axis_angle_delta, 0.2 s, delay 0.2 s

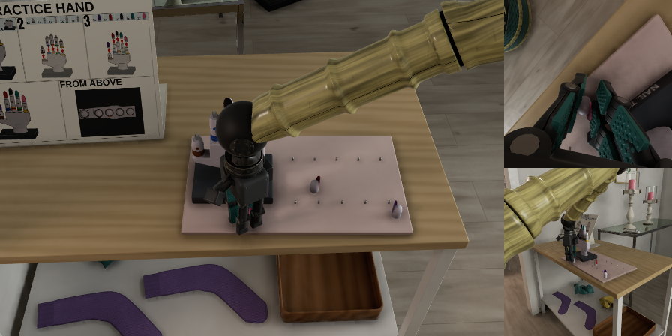R 727 -15 40, 1 0 -100, 100 8 1, 17. Camera 156 228 869, 61 -27 -74, -42 -91 -1

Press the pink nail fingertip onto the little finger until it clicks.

position: 0.0 0.0 1.2; rotation: 0.03 0.01 -1.00 0.5; gripper: 0.0
